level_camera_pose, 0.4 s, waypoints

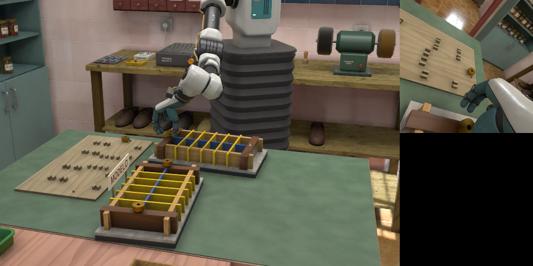R -111 555 1561, -1 100 1, -82 -1 57, 43, tips 14 15 125, 24 73 125, 6 73 125, -10 41 63, -22 40 58. Base. Camera 640, 0 34 94, 100 0 0
R472639640499600501418499557043t500500500i500500500m500500500r500500500l500500500 B500500500

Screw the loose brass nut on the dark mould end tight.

R472639640499600501418499557037t501506500m500500499r500499502l501500501
